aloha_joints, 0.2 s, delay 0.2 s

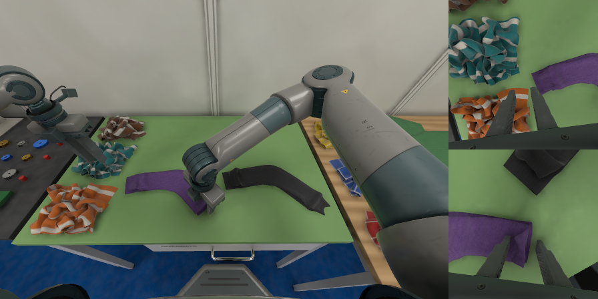R joints 92 4 -108 125 -104 73 -11, 377 69 815, 6 6 -100, -71 -70 -9, 52. L joints 115 75 -114 118 99 -84 41, 479 431 937, 0 -8 -100, 1 -100 8, 30. Torso joints 649. Base. Head 0 48. Camera 133 3 1373, 67 0 -75, 0 -100 0
[2.009, 1.317, -1.993, 2.060, 1.722, -1.465, 0.720, 0.23, 1.605, 0.076, -1.882, 2.184, -1.820, 1.280, -0.200, 0.40, 0.649, 0.000, 0.000, 0.000, 0.001, 0.838]

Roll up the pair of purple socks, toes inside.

[2.008, 1.315, -1.993, 2.059, 1.720, -1.465, 0.718, 0.23, 1.597, 0.081, -1.885, 2.186, -1.832, 1.276, -0.191, 0.33, 0.649, 0.000, 0.000, 0.000, 0.001, 0.838]
